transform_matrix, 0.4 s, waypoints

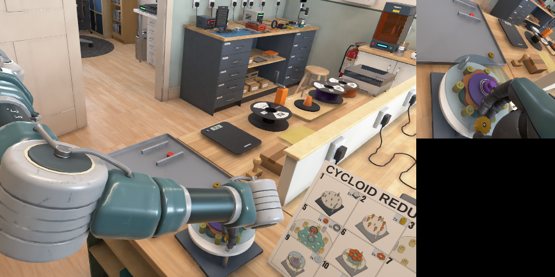R 379 -509 119, -1 -1 -100, 72 70 -1, 23, tips 14 27 124, 24 65 125, 6 65 125, -10 42 56, -22 42 51. Base. Camera -47 -775 659, 65 56 -51, 70 -70 12
matrix: -0.697 0.717 -0.005 0.379 0.717 0.697 -0.005 -0.509 0.000 -0.007 -1.000 0.119; gripper: 0.023; thumb: 0.014 0.027 0.124; index: 0.024 0.065 0.125; middle: 0.006 0.065 0.125; ring: -0.010 0.042 0.056; little: -0.022 0.042 0.051
base: 0.000 0.000 0.000

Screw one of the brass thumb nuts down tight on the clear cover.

matrix: -1.000 -0.028 0.001 0.381 -0.028 1.000 -0.005 -0.512 -0.001 -0.005 -1.000 0.119; gripper: 0.029; thumb: 0.014 0.024 0.124; index: 0.024 0.067 0.125; middle: 0.006 0.070 0.125; ring: -0.010 0.040 0.058; little: -0.022 0.041 0.053
